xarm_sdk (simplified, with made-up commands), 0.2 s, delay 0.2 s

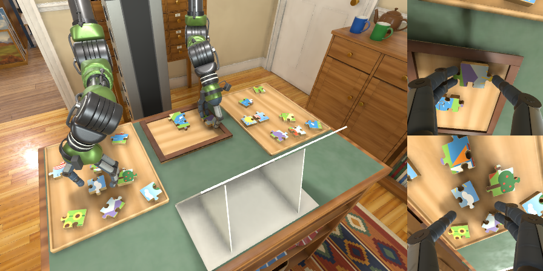R 591 -351 62, 1 0 -100, 39 92 0, 69, tips 0 -43 145, 12 43 147, -12 43 147. L 480 72 44, -1 1 -100, 100 5 -1, 61, tips 0 39 145, 12 -38 146, -12 -39 147. Base. Camera 1061 -284 585, -64 36 -68, 48 88 2
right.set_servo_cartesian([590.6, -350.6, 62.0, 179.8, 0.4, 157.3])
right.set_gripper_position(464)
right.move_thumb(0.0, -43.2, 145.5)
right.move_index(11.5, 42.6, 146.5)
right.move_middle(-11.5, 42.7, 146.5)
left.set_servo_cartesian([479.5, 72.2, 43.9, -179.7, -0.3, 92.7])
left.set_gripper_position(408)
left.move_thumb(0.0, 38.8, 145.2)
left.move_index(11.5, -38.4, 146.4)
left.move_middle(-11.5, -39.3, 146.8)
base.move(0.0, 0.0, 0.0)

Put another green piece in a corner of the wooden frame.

right.set_servo_cartesian([637.5, -425.6, 43.4, 179.6, -0.1, 159.2])
right.set_gripper_position(460)
right.move_thumb(0.0, -43.6, 145.5)
right.move_index(11.5, 42.2, 146.5)
right.move_middle(-11.5, 42.4, 146.5)
left.set_servo_cartesian([480.0, 71.4, 43.4, -179.7, -0.3, 92.7])
left.set_gripper_position(309)
left.move_thumb(0.0, 33.7, 144.9)
left.move_index(11.5, -33.8, 145.9)
left.move_middle(-11.5, -34.4, 146.6)
